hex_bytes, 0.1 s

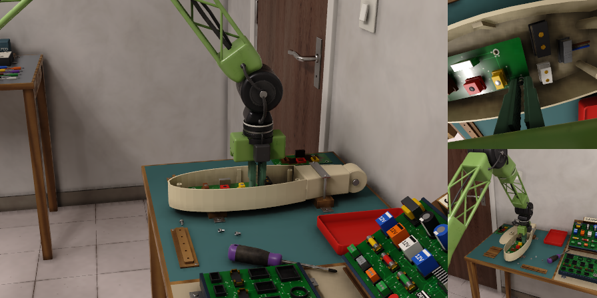R 73 573 1218, 0 100 0, 98 0 20, 8. Base. Camera 1414, 0 36 93, 100 0 0

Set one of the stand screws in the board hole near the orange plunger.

8017FA813800800800F28800800800
